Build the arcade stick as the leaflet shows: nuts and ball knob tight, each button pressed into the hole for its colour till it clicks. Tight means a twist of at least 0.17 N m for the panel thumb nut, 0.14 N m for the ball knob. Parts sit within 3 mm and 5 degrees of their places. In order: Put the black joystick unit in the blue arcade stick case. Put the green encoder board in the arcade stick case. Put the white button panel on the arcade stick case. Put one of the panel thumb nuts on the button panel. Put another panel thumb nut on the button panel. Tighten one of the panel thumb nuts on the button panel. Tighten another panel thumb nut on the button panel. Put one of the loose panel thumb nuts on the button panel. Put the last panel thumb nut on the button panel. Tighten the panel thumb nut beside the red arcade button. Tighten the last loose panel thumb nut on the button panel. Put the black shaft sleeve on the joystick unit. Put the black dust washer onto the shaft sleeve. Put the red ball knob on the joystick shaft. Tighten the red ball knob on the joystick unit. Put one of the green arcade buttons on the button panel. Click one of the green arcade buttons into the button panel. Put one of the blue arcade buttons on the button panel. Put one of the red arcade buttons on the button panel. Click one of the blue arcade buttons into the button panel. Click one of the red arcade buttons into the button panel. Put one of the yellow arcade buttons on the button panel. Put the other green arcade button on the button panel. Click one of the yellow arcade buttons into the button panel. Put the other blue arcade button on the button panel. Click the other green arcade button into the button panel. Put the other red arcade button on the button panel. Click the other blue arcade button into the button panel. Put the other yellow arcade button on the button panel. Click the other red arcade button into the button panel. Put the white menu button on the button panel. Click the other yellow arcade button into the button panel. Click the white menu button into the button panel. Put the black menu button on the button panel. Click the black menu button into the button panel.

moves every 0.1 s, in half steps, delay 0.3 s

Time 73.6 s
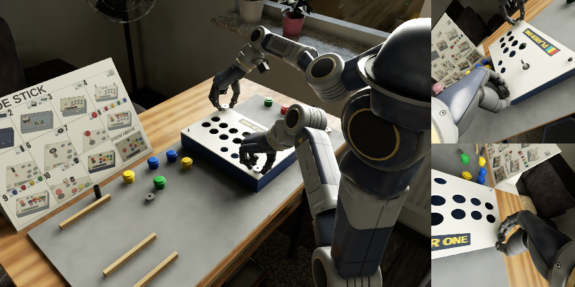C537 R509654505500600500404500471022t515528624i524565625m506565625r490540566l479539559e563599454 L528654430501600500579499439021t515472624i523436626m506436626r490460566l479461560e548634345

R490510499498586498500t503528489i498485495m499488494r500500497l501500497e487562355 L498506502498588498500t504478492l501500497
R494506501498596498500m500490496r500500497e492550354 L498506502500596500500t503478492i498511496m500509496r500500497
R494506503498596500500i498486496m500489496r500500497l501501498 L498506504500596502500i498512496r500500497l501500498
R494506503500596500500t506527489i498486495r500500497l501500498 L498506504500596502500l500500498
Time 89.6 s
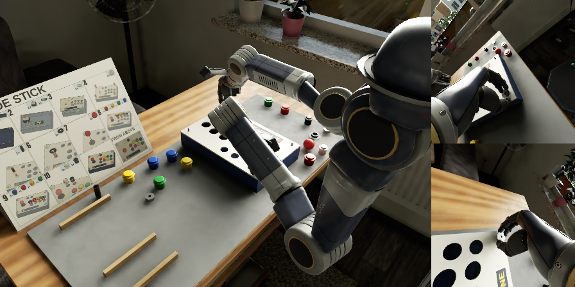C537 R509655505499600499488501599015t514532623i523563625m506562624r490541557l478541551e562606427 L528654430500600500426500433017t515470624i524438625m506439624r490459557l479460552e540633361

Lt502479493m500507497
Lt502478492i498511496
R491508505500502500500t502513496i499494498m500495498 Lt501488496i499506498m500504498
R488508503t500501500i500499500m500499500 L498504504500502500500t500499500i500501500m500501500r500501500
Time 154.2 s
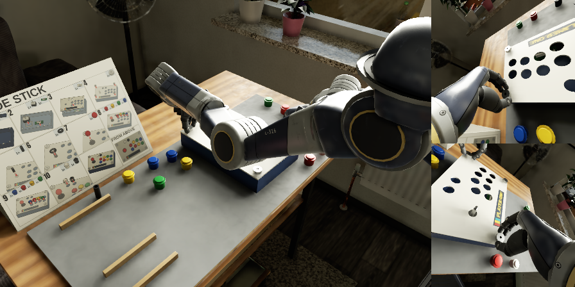C537 R556654460500600500444501583020t517529624i524563625m506564625r490540558l478539553e632631411 L480654476500600500473500404020t518472624i524438625m506436625r490459558l478460553e506604393

R494506501500408500500i500503500r500499503l501499503 L495506509500408500500i500496500r500501504
R496506500498408502500r500500502l501499503 L495506509500408500500t499501500r500500504l500500503
R496504500498408502500r500500502 L495506509500408500500r500499503l500500503
R496504500498408500500t499504500i500495500m500495500r500501504l500501503 L495506509498408500500t499495500i500507500m500505500r500500503
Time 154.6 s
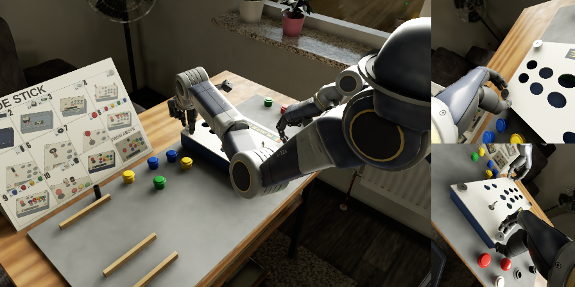C537 R557654460501600501407501537030t516525624i524569625m506570625r490540560l478539555e632632411 L480654476500600500531500405030t516476624i524431625m506431625r490460560l479461555e515616386

R496506502498408498500 L493504511498408500500i500509500
R496506502498408500500i500495500m500495500 L491512509496408500500t500495500i500504500m500505500
R496506502498410500500t500503500i500495500m500495500 L492524503492408501500t500496500i500503500m500505500
R496504502500430500500 L494524501492428501500t500496499i499502500m500502499
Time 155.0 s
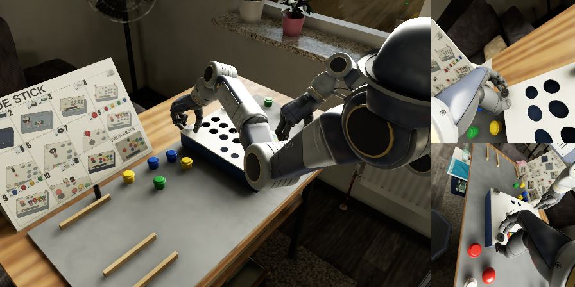C537 R556654460500600501408500460027t515526624i524568625m507568625r491540565l479539559e623634424 L480655476501600501589500455026t515474624i524433625m506432625r490460565l479461559e522616391

Rt500503500 L496524500t502485495i498508498m500506497r500499498l500499498
R498504502500518498500t500503501i499500500m499500500 L495516505496516498500t503475491i498513496m500510495r500500497l501500497
R498504500500566498500t500499500i499498499m500499499 L495506507498564500500t504473490i498514495m500511495l501500497
R498504500500596500500t501510497i499492498m500494498r499500499l500500499 L495500509500596500500t503477491i498512495m500509496r500500497l501499497
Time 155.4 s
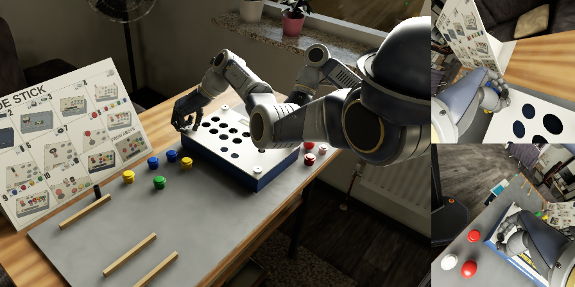C537 R556654460499600501444500417020t515529624i524564626m507563625r491540566l479539559e613633437 L480655476500600500599500510019t514471624i524437625m506437625r490460566l479461559e525604406

R496504502500606500500t503521492i499488496m500489495r500500497l500500497 L495500507500608500500t503475490i498512495r500500497l501500498
R497504504500606500500t503525491i498488496m499486494r500500497l501500497 L495500507500608500500t502478492i498512496l500500498
R497502504502602500500t503521493i498490497m499487495r500500497 L495500509502604502500t501479492i498512496r500500497l500500498e479538428
R497502504502600500500t502522493m499486495r500500497l501501498e574472396 L495500509502602500500t500481493m500508497l500500498e471522443
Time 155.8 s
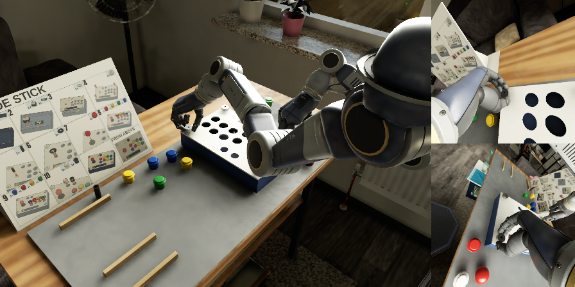C537 R556654459500600500410500456017t515530624i524561625m507563625r490540565l479539559e619634429 L480655476501600499592499460015t516468624i524438625m506439624r491460562l479460555e524613397

R498504504502598500500t502521493m499487495l500500498 L495502509500600500500t499482494i498511496m500507497r499499497l500499498
R498504504500596500500t501518494i498490497m499488495r500500497l500500498e549470422 L495510509500598498500t499484494
R498504504500594500500t500515495i499492497m500490496l500500498 L494520503497596494500t499485495i498510497m499506497
R497504504500594500500t499512496i499493498m500492497r500501497l500501498 L494532497495594493500r500499499l500499499
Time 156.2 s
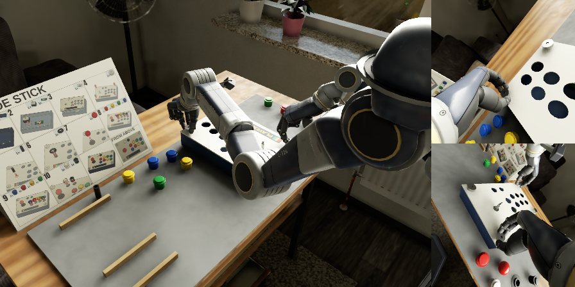C537 R556654459501600500405501532015t516531624i524561625m506563625r490540561l479540555e631632413 L480655475500600499538499407015t517468624i524437625m506438624r491460558l479461553e517617386

R497504504502570502500t498510497i499494498l500501498 L493538495493568491500m500507497
R498502502502532502500t498510497i499495499l500501498 L493538495493530491500t500483494i498512496m500508497r500498499l500499499
R498502502i499497499m500494497r499501499 Lt500480493i498514496m500510497
Rr499501499l500501499 Lt500479493
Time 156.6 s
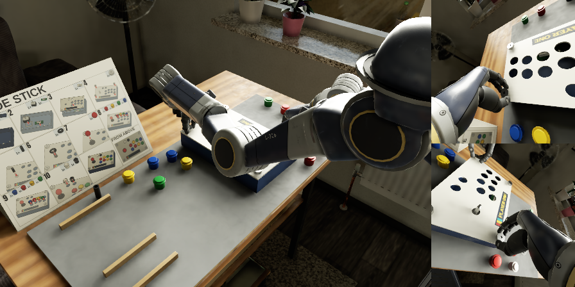C537 R556654459501600499442501581016t516531624i524561625m507563626r490540559l479540553e633631410 L480655475499600499476499403016t516468623i524437625m505438624r490459557l479459552e507607391

Rt499510497 L493540493i497512496
Rt499511497i499496499r500501499 Lt500481494i497511496m500508496
Rt499512496i499495498m499492497 L493540493t500484495i498509497m500506497
Rt499514496r500501499 L493536493t500488497i498507498m500504498
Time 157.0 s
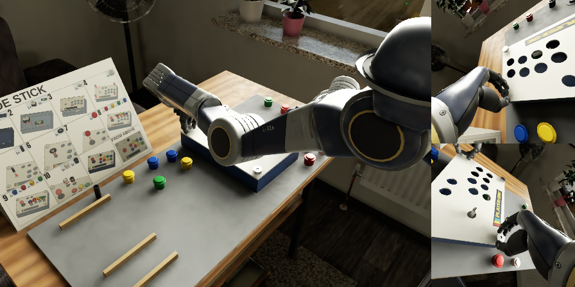C537 R556654460500600500454499589017t516530624i524561625m507562625r490542557l478541551e632631411 L480655476500600500463500407015t515469624i525439625m506439625r490457556l478458551e505603394

Lt499490497i498506498
Rt499515495i499494498m500491496 Lt499491497m501503498
Rt499516495 Lt499492498i499505498m501503499
L493538495i499506498
Rt499515496m499492497 Lt500492498
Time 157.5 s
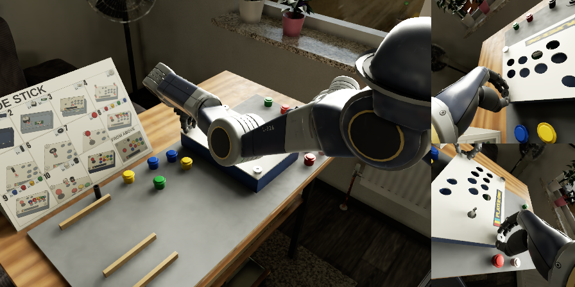C537 R556654460500600500454500589017t516530624i524561625m506562625r490543556l478542551e632631411 L480655476500600500463500407016t515469624i524438626m506438625r490457556l478458551e505603394

Rt499507498i499498499m499496498 L493542493489500493500t500496499i499502499m500502499
R498504502t500499500i500501500m500501500 Lt500499500i500499500m500499500
R498504502498472498500t500498500i500502500m500502500 L494532499492472497500t500501500i500498500m500498500
R498506500498434496500t500497500i500503500m500503500 L494522503496436498500t500502499i500497500m500496499
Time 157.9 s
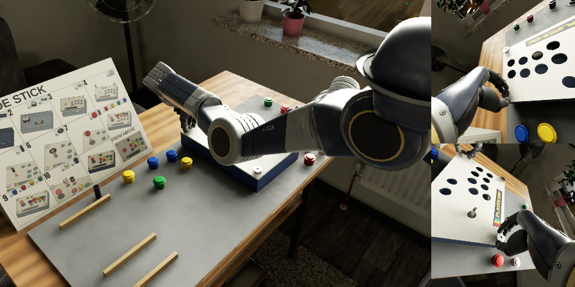C537 R556654460500600500454499589016t516530624i524561625m507562625r490543556l478542551e632631411 L480654476500600500463500407017t514470624i524438625m507438625r490457556l478458551e505602394

R498508500500414498500t499497500i500504500m500504500 L498520500498416496500t500503499i500495500m500495500
R496506500500408500500t499495500i500506500m500506500r500498502l500499501 L498514502498408498500t501506500i500493500m500494500r500502502l500501501
R496504500500406500500t499497500i500506500r500498506l501498505 L497512504498408498500t501505500i500495500r500503504l501502505
R494506501500406500500r500500505l500499504 L495512507500408500500t501502500r500502506l500501504
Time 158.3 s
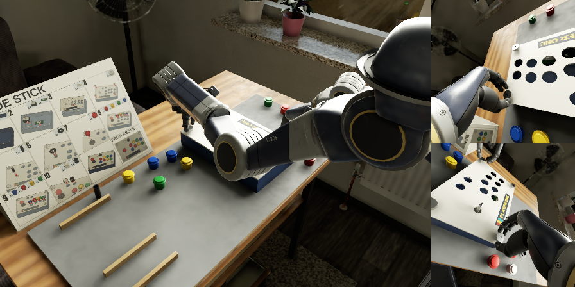C537 R557654460501600500429501571023t516527624i524565625m506565625r490543556l478542551e633631409 L480653476499600501492500400023t514473624i524435625m507435625r490457556l478458551e508608390

R494506501498408500500i500501500r500500503l500499503 L495510507498408500500l500501503
R496506500498408500500t500502500i500499500m500498500r500499505l500499505 L495508507498408500500t500498500i500502500m500501500r500500506l500501505
R496504500498408500500t500505500i500490500m500495500r500499505 L495508507498408502500t500495500i500505500m500504500
R496504502498408500500i500495500m500495500l501500503 L495510509498408502500m500504500l501500503
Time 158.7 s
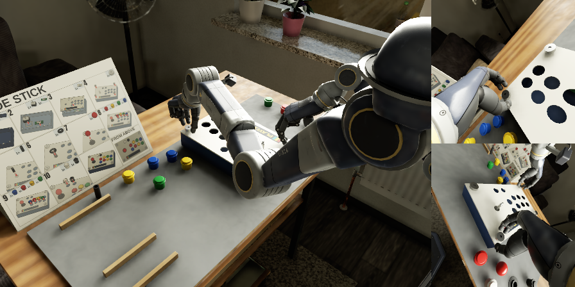C537 R556654460501600501400501508032t515523624i524571625m506570625r490541561l478540555e630632414 L481654476501600500558500418033t515477624i524430625m507430625r490460561l478460555e517617386

R496506502498408500500t500504500i500495500m500495500 L493516505496408500500i500505500m500504500
R496506502498410498500t500504500i500497500m500495500 L490526499492408501500t500497500i500505500m500505500
R496504502498438498500t499500500i499500500m500499500 L492526499490436501500t500497500
Rt500509498i499495499m500496498r500500499l500500499 Lt500497500m500503500
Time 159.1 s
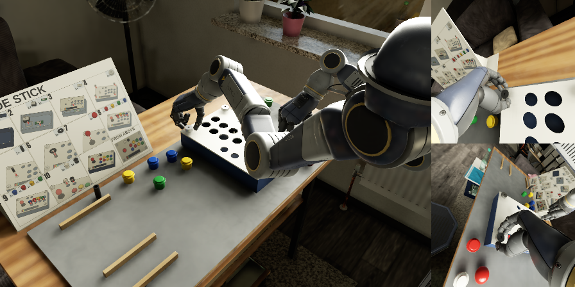C537 R556654460500600502418501442022t515528624i524564625m506565625r490540566l479539559e619634428 L481654476501600501597500474024t515473624i524434625m507433625r490460566l479461559e522613395

R498504500500528500500t502520493i498489496m499491495r500500497l500500497 L494516503496526500500t501493499i499504499m500503499r500500499
R498504500500574500500t502521492m499490495 L497508506498574500500t502482494i498509497m499509496r500500497l500500498
R498502500500598500500t503517494m500492497r500500497l501500497 L498506502498598500500t502475490i498512495m499513494
R496502500500608500500t504519494i498489497m500491497r500500497l501501498 L496506500498606500500t501479492i498510496m499512494r500500497l501500497
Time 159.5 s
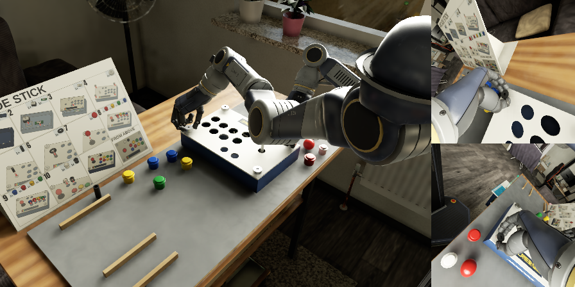C537 R556654460500600500442500419018t515530624i524563626m506562625r490540565l479539559e612633438 L480654477500600500600500507019t515471624i524438625m507436626r490460566l479461559e524602407

R496502500500608500500t505522492i498487496m500489496l501501498 L494506501500608500500t499482494i498510497m500513495r500500497e485556411
R496502502500602500500t505525491m499488495r500500497l500500498e577478386 L494510503500604500500t499484494m500511495r500500497l501499498
R496502502502598500500t505522492l500500498 L493512505498600500500t499485495i499506498m500510496r500500497l500500498
R496504502502598500500t504519493i497488496m500489496r500501497l500500498e559468406 L493514505498598498500t499489496i499504499m500508497r500500497l500500498
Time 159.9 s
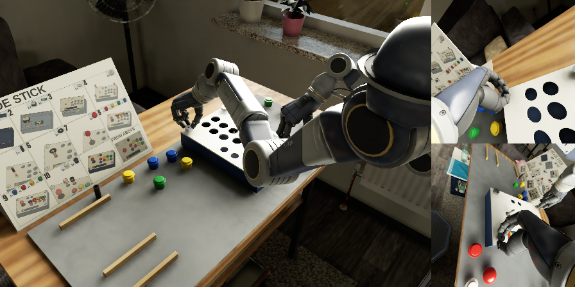C537 R556655460500600500402500479016t513532623i524563625m506562625r490540561l479540555e623634423 L481653476500600500579500439008t518464622i523443624m506438625r490460563l479461557e522616392

R494504503500596500500t503517494i497489496m500491496l500501498 L488522503498596498500t498492497i500502499m500506497l500500498
R494504503500596500500t502515495i498490497m500492497r500501498 L488532499496594497500t498495498i500501499m500505498r500499498l500499498
R494504501500592500500t502512496i498492497m500493497 L487546493493590493500t497497499i500499500m500503499
R492502503502564502500t500505499i499496499m500497499 L485550492491560491500t497500500i500497501m500501500r500499500l501500500
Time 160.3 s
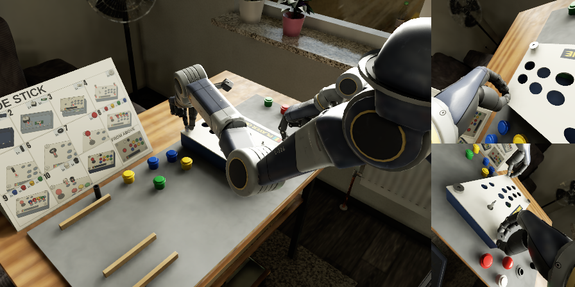C537 R557655460501600500410501543015t515532623i524563625m505562625r490540559l479540553e632631410 L481653476500600500525500403008t518464623i523444624m506438625r490460560l479461554e514615386

Rt500499500i499500500m500501500r500500501l500499501 L487550492491522493500t496506501i500492501m500496500r500500503l501502502
R494504501500474498500t500499500i500502500m500502500 L488540497493476495500t495511502i501488502m500492501r500501504l500501506
R496504500498432498500t500498499i500503500m500504500 L490532501494434497500t496512502i501489501m500491501r500500507
R496504500498412500500t500498500i500504500m500504500 L496524502496412497500t497511501
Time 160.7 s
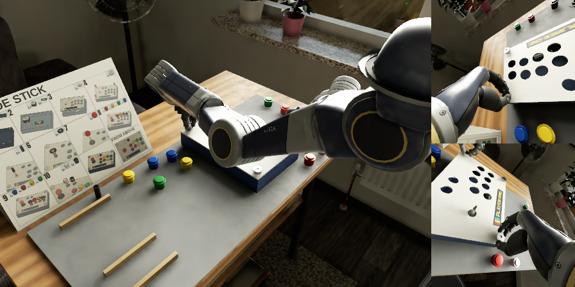C537 R556655460500600500454500589017t515530624i524563625m505561625r490541557l478541552e632631411 L480653476499600500463500407009t519465623i523442624m506439625r490459558l479460553e505603393

R496502500500408500500t499494500i500505500m500507500r500500502l501500502 L498514504500408498500l500500502
R496502502502408502500m501505500r500498503l500500503 L497508504500408498500t500501500
R496504502500408502500t500497500r500499506 L495508507500408500500
R494506503500408500500 L493506509500408500500
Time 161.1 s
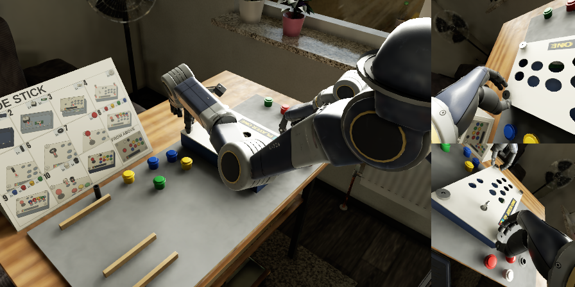C537 R556655460501600500417501555024t515528624i524567626m505566625r490541558l478540553e633631409 L480654476500600500511500401032t515477624i524430625m506430625r491460565l479461558e510612387

R494506501498408500500t500502501i500497500m500498501r500500505l501499504 L493506509498408500500t500497500i500503500m500503500
R496506500498408500500t500504501i500495500m500496501 L493506509498406500500t500494500i500505500m500505500
R498506502500408500500t500504500i500495500m500495500 L493508511498406502500i499505500m500505500
R498506502500408498500t500506500i500495500m500494500 L493514507496408502500t500495500i499505500m500506500
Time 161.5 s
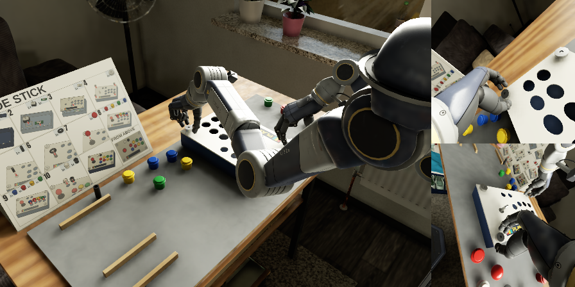C537 R556654460500600501400500498032t515524624i524570625m506570625r490540564l478540556e627633417 L481654476501600501565500424033t515477624i524430625m506429626r491459566l479461559e518618387

R498506502500412498500t500505500i500495500m500495500 L492524501492410501500t500496500i500505500m500505500
R496504502498442498500t500501500i500499500m500499500 L492524499492440501500t500497499i500502499m500502499
R496504502498482498500t500510497i499496499m500496498r500501498l500500499 L492520501t502486496i499506498m500506497r499500498l500500499
R496504502500532500500t501520493i498491497m499492496r500500497l500500498 L495512505496530498500t503476491i498510496m499511494r499500497l501500497e497560444
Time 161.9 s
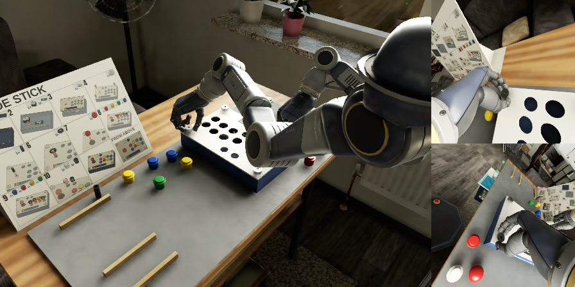C537 R556654460500600501431501428020t515529625i524564626m506564626r490540567l479539559e617634433 L480655476501600500600499493021t515471624i523436626m506436626r491459566l479461559e523610399

R496504500502578500500t501516494i499492497m500493496l501500497 L495504509498578500500t503476491m499511495
R496504500502600500500t501512496i499494497m500494497r500500497 L497502504500602500500t502479493i499507498r500500497l501499497
R494504503500606500500t501513496i499494498m500493497r500500497l501501497 L497502504500608500500t501478492i499509497m500512495r500500497
R494504503500606500500t502518494i498492497m499491496r500500497 L495502507500608500500t501475490i498512496m500513494l500500498
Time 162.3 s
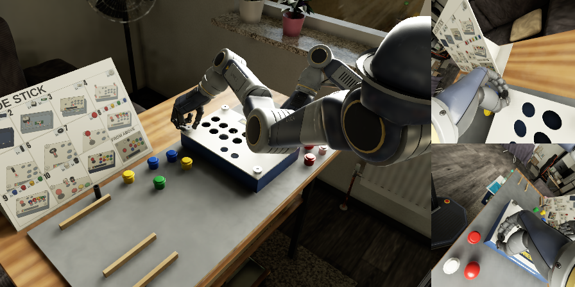C537 R556654460500600500436500423017t515531624i524563625m506563625r491540565l479539558e614633436 L480654476500600500600500501016t515469624i523439624m506437625r490460564l479461558e523605404

R496502502500602500500t503525491i498489497m499488495r499500497l500500498e575474384 L495504507500604500500t500477492i498511497m500513495r500499497l500500498e476530430
R497502504500598500500t503526490i498488496m499487495r499500497l500500498 L495504507500602500500t499479492i498510497m500512495l500500498
R497504504502596500500t503526490i498487495m500486494l500500498e555468407 L493506507500600500500t499480493i499509497m499511496r500499497l500499498
R496504502502594500500t502524491i498487496m500487495r500501498l500501498 L491516505500596498500t498484494i499508497m499509496l500499498
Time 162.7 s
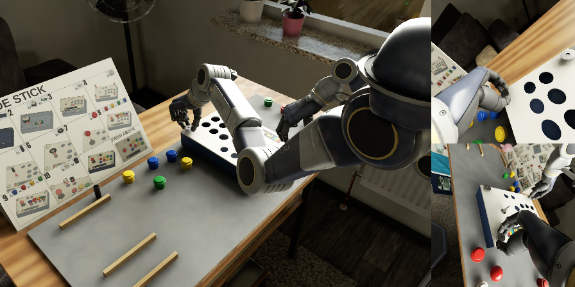C537 R556655459501600500400501501016t515531624i523562625m506563625r491540561l479540554e626633419 L481654476500600499565499424015t517468624i523439625m506437625r490460560l479460555e519617388

R497504504500594500500t502522492i498488496r500501498 L488526501497594494500t498486496i499506498r500499498
R495504505500590500500t501517494i498491497m499490496r500501499 L487538495493588493500t498489497i499505499m500506498
R495504505500560502500t501507498i499497499m499496499r500499500 L487542493493558493500t499496499i500502500m500502499r500500501
R497504504500520502500t500500499i500501500m500501500r500499501l500499501 L487540493493518493500t500500499i500499500m500499500l500500501
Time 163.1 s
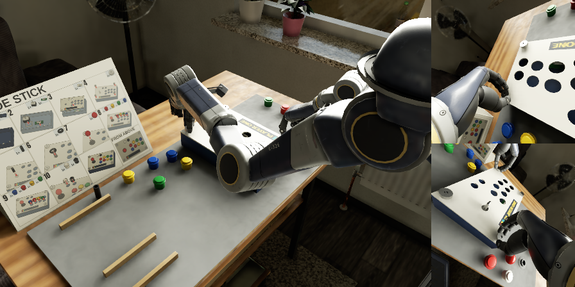C537 R556655459501600500426501567016t515532624i524562625m507563625r490540558l479540552e633631408 L481654476500600499497499400015t517468624i524438625m506437625r490459557l478459552e509613386

R498504502500470498500t500499500i500503500m500503500 L488530499493470495500t500501500i500498500m500498500
R498506500500430498500t500499500i500504500m500504500 L491520505496430497500t500502500i500497500m500496500
R498506500500412498500t499498500i500504500m500505500 L497516504498412498500t500503500i500496500m500495500
R496506500500408500500t499495500i500506500m500505500r500500502l500500503 L498512504500410500500t499505500i500494500m500494500r500500502l501501502
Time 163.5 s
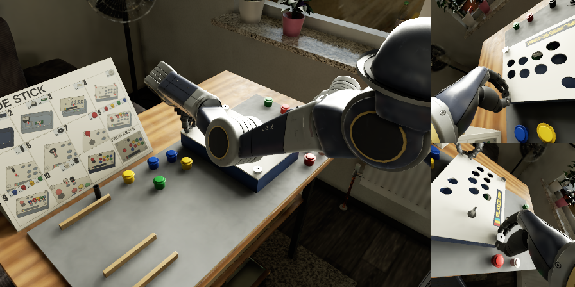C537 R556655460500600500453500588018t516529624i524562625m506563625r490540558l479540552e632631410 L480654476499600500463500407018t517470624i524438625m506437625r490458558l478459552e504603393

R494504503498406500500r500501505 L497510506500410500500l501501504
R496504502498408500500 L495508509500408498500t498503500i500497500r500503504l500500503
R496506500498408502500r500500503l500500502 L493506509500408500500m501500500r500502504l500500503
R496506498498408502500t500504500i500498500m500497500r500500504l501500504 L495506507498408500500t499496500i500503500m501503500r500500505l500501504
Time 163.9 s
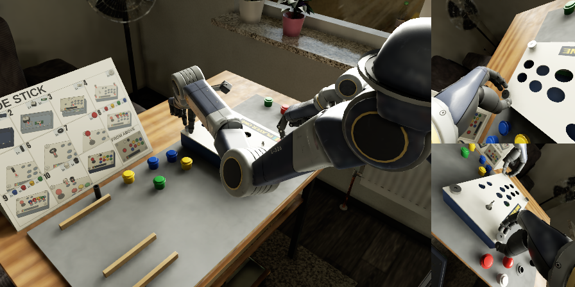C537 R557654460501600501408501539029t515525624i524569625m506569625r490539560l478539554e632631409 L481654476500600500529500404029t517475624i524432625m506431625r490459559l478460554e511615385

R496506500498408500500t500505500i500491500m500495500r500500503 L495506509498408500500t500495500i500504500m500505500r500499504l501501503
R496506502500408498500 L493510509496408502500t500495500i500504500m500505500
R496506502500408500500t500504500i500496500m500495500l500500501 L491518505494408501500t500496500i500505500m500505500
R496504502498412500500i500498500m500496500 L492526499492412501500t500496500i500505500m500505500
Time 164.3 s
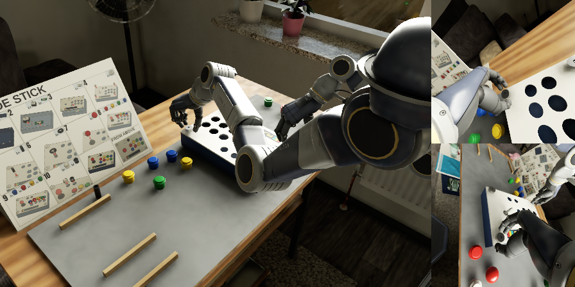C537 R556654460500600501404500471029t515525624i524569625m506569625r490540565l479539558e624634421 L481654476501600501584500446028t515475624i524432625m506431625r490460565l478461559e518616389

R498504502498444498500t500503499m500499499 L492524499492442501500t500497499i500501499m500502499
R498504502500486498500t501514496i499492498m500495498r500500498l500500498 L492520501492484501500t501485495i499506498m500506497r500500498l500500498
R498504500500538500500t502524491i498486495m499489495r500500497 L495512505496536500500t503477491i498510496m499510495r500500497
R496504500500582500500t503526490i497484494m499487494r500500497l501500497 L495502509500580500500t503480493i499508497m499508496r500500497l501500497
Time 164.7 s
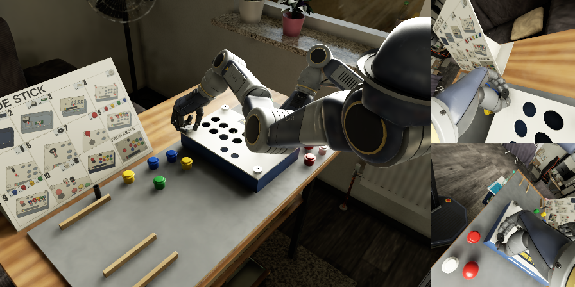C537 R556654460499600501442500418020t515529624i524564626m506563625r490540566l479539560e614633437 L480655476500600500600500507019t515471625i524436626m506437626r490460566l479461559e522605404

R496504500500602500500t504527489i497484494m499486494r500500497 L497500506500602500500t503478492i499508497m500509496r500500497
R496504500500608500500t505525490r500500497l501501498 L497500506500610500500t503476491i498510497m500511495r500500497l501499498e484570399
R496504502500606500500t505525491i497486495m500488495r500500497l500500498 L495500509500608500500t502474489i498512496m500512494r500500497l500500498
R496504502500602500500t505523492i497487496r500500497l500500498e571474385 L495500511502604500500r500500497l500500498e476528432
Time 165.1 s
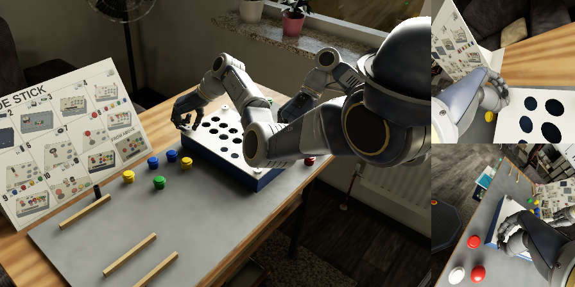C537 R556655460500600501416500445015t514532623i524561625m505562624r490540563l479539557e617634432 L480655476500600500596500472016t516468623i524438624m505438624r490460563l479461557e522610399

R496504502500598500500t504521493i498488496m501490496r500500497l500500498 L495500511502602500500i498514496m500513495r500500497l500500498e470512449
R496504502500598500500t503518494i498489496m501491497l500501498 L495504511500598500500t500475490l500499498
R496504502500596500500t502514496i498490497m500493498r500501498l500501498 L493512507500596498500t500477491i498512496m500512495r500499498l500499498
R496504502500594500500t502512496i498491497m500494497l500501498 L490524503497594494500t499479493i498510497m501509496
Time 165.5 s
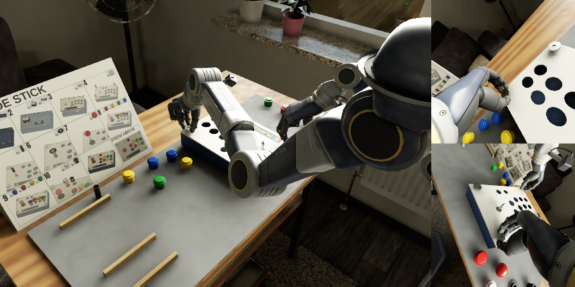C537 R556655460501600500402501521015t515532623i524562625m505562625r490540560l479540554e629633414 L480655475500600499548499412015t517467623i524437625m505438624r490460560l479460554e515617385

R494504503502588500500t502511496i498492497 L489534495493586491500t499483494i498508497m501507497l500499499
R494504503502556502500t502510497i498491497m500494497r499501499l500501499 L489536493493554491500t498485495i498507498m500506497r499499499l500499499
Rt502514496i498490497m500493498 Lt499487496i498506498m500506497
Rt503520493i498489496m500492497r499501499 L489538493t499487496r499499499
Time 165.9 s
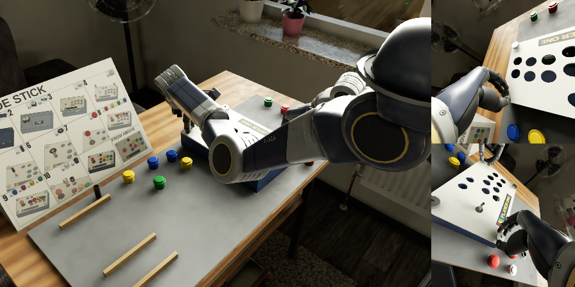C537 R556655459501600499440501580016t515532624i524562625m506562625r491541557l479541552e633631409 L480655476499600499479499402015t516468624i524438625m506438625r491459557l479459552e506609388

Rt503522493i497488496r500502499 Lm500506498r500498499
Rt502516495i498491497m500493497r500501499 Lt499491498i499504499m500504499r500499499
R496502500500500500500t501505499i499497499m500498499r500499500 L487540493489498493500t500497499i500501499m500501499r500501500
R496504500500496500500t500499500i500501500m500501500 L487540493489492495500t501500500i500499500m500499500
